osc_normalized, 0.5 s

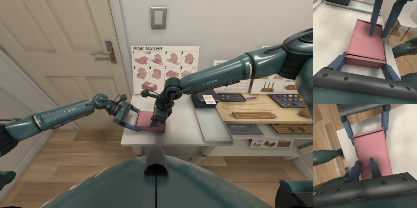R 394 15 63, 1 35 -94, 100 -9 -2, 28. L 426 88 20, -11 -80 -59, -99 13 0, 92. Base. Head 0 46. Camera 109 0 476, 70 0 -72, 0 -100 0

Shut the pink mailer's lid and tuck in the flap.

[-0.013, -0.154, 0.227, -0.061, -0.137, -0.043, 0.30, 0.003, 0.000, 0.000, 0.000, 0.000, 0.000, -0.66, 0.000, 0.000, 0.000, 0.000, 0.000]
